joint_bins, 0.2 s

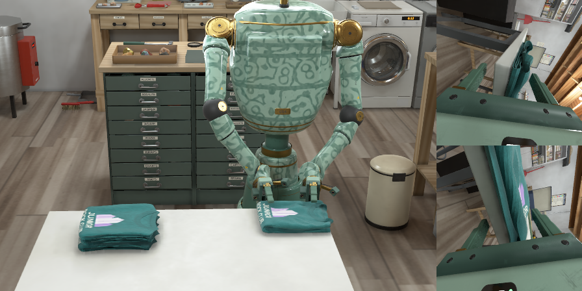R joints 49 7 -125 57 -12 -85 75, 511 -76 779, 98 10 -20, 20 1 98, 88. L joints 18 9 -58 60 -74 -48 42, 505 75 778, 97 -11 -21, 21 -4 98, 88. Torso joints 407. Base. Camera 2388 -286 1803, -92 2 -38, 2 100 1

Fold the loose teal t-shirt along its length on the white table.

125 124 127 118 125 132 131 199 130 126 126 120 125 128 135 199 128 128 128 128
